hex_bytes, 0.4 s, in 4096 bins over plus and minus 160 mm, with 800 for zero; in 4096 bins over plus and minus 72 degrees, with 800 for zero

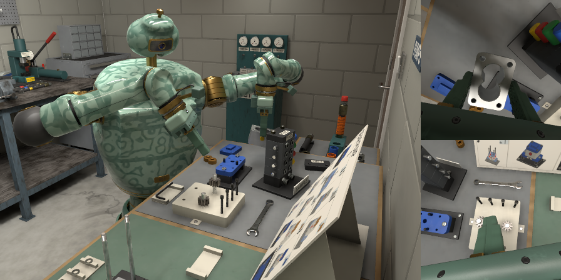R -17 331 801, 57 82 -7, -12 0 -99, 0. L 176 367 1067, -1 100 3, -16 3 -99, 58. Base. Camera 506, 0 35 93, 100 0 0

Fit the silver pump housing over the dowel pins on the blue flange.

800800800800800800FFF514AD179585A84F47F914800800800
